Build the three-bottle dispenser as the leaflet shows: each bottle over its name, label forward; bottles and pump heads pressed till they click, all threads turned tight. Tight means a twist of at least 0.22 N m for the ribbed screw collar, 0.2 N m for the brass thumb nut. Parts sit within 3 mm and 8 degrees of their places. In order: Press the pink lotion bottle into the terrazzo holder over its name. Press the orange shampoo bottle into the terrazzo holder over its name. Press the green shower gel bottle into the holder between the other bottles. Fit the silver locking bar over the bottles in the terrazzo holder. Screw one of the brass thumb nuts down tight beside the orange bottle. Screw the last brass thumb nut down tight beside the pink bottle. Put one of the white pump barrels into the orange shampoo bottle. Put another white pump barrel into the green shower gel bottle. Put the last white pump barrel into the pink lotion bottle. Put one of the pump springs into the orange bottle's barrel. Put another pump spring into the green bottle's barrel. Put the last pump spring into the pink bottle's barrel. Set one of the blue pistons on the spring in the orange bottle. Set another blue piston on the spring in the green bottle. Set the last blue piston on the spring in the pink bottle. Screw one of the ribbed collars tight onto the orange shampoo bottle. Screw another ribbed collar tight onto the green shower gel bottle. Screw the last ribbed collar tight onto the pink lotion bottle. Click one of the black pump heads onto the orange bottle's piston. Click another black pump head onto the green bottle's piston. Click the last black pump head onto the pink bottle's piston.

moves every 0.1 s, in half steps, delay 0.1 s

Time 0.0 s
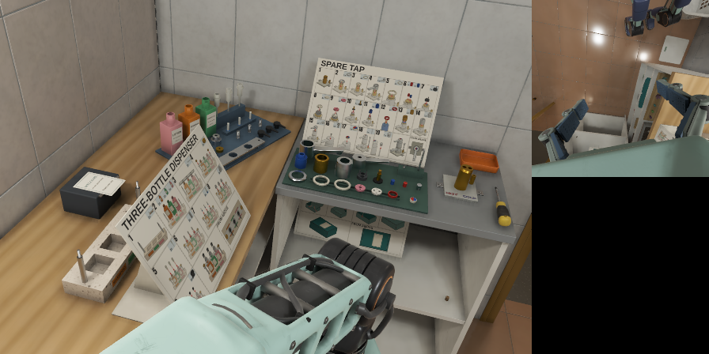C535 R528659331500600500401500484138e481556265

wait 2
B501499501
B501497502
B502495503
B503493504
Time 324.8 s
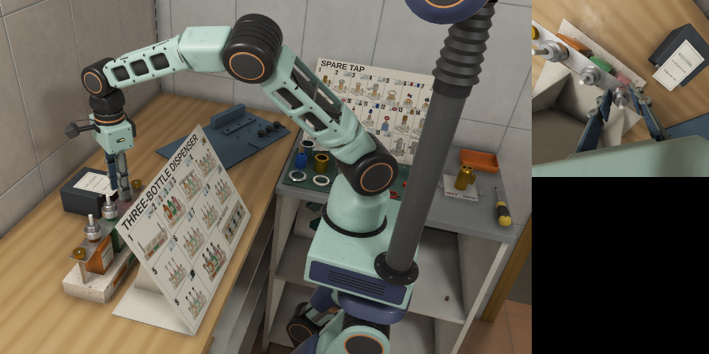C535 R426679486501600500438500578039e501578455

R522502506500482500500
R529500516500482500500
R529500522497482499500
R519502520499482498500
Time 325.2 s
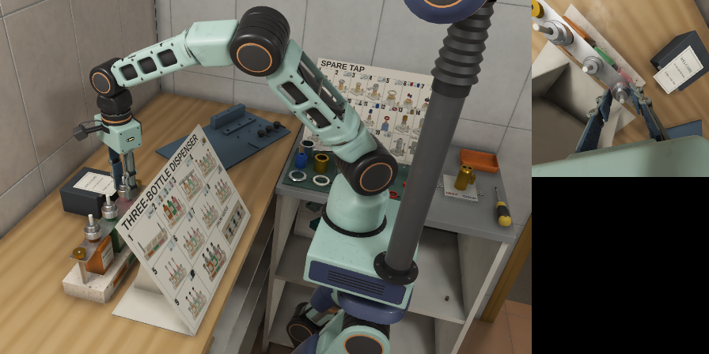C535 R430679488500600501427499569040e505574456

R502502519499482498500
R488502507499482498500
R479500492499482498500
R477500477500486500500
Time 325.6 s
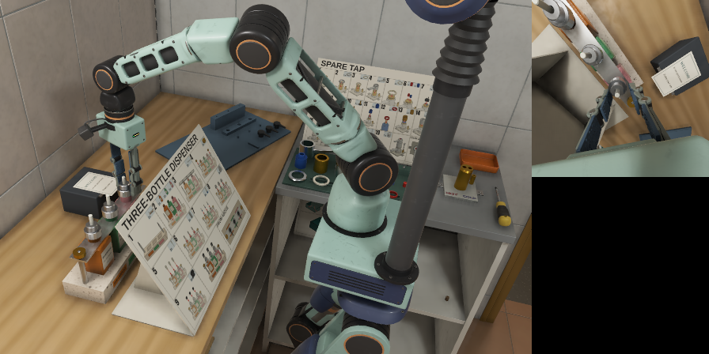C535 R430679490501600500418501558040e504575459

R475500472501494502500
R485500474
R500500480
R516500496
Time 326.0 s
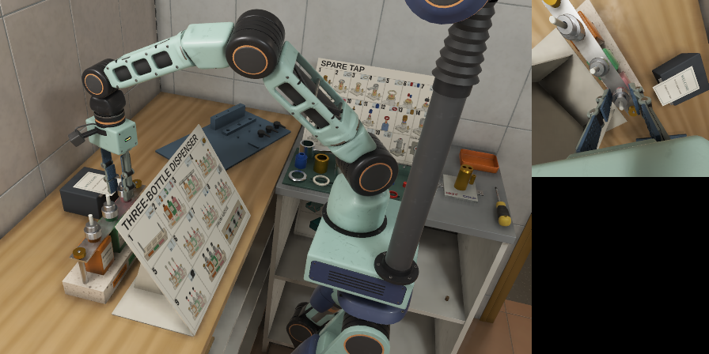C535 R427680484501600500416501554039e503576457

R519498514
R523500523
R524500527
R516500523
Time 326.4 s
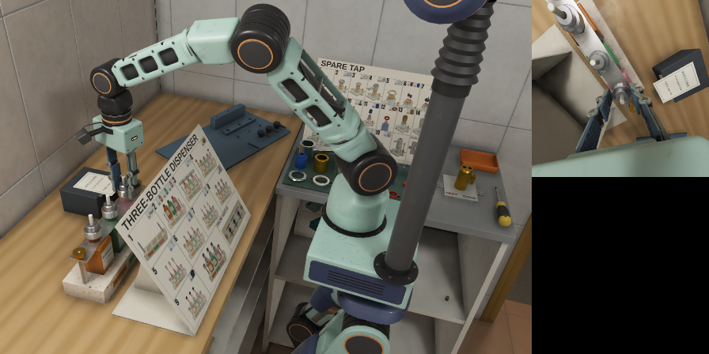C535 R430679488500600500416500554040e505574458

R502500519
R488500507
R480502489
R479500476
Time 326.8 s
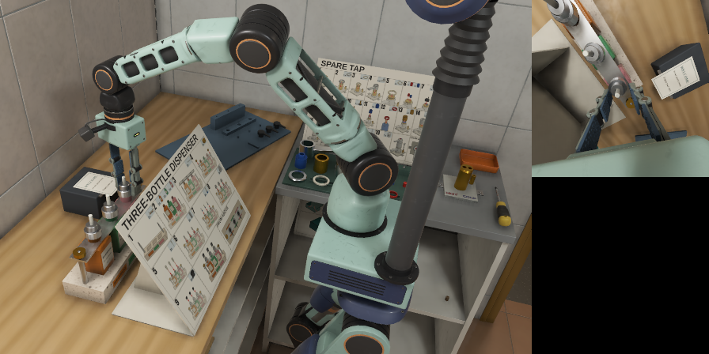C535 R430679490501600500416501554040e504575459

R476500473
R485500476
R500500480
R513500495
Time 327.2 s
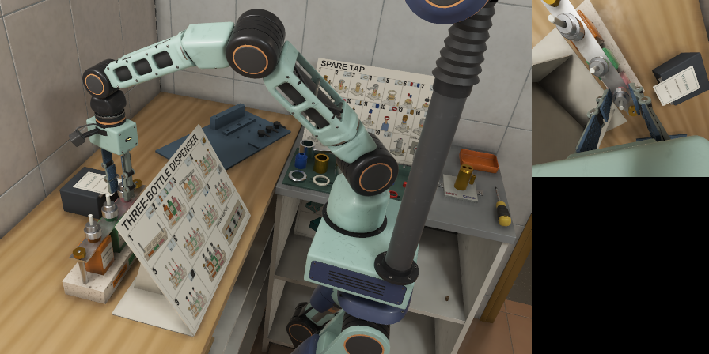C535 R427680484501600500416501554039e503576457

R518500512
R523500523
R524500527
R518500523
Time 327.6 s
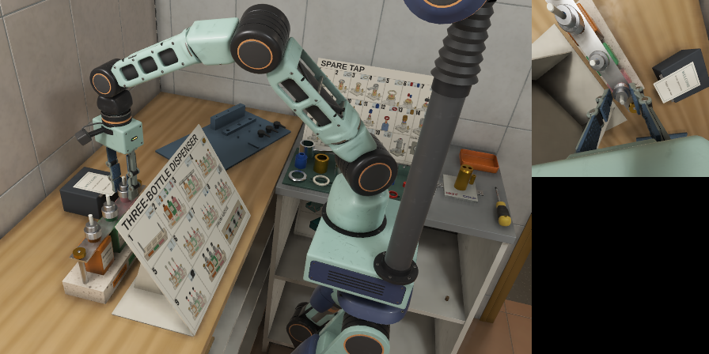C535 R430680488500600500416500554040e505574458

R509500516
R501500508
hold
hold
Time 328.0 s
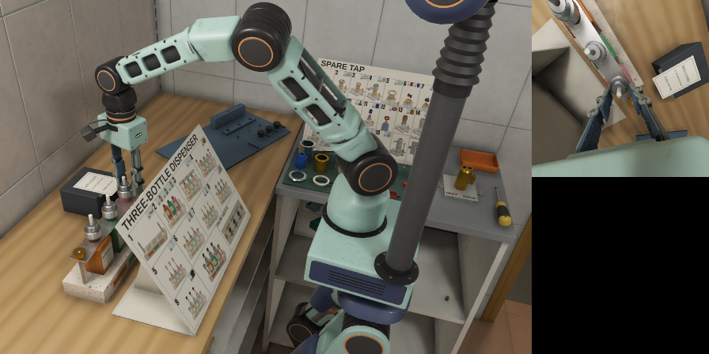C535 R431680490500600500416500554039e505574459

hold
R493500503
R489500505
R484500494
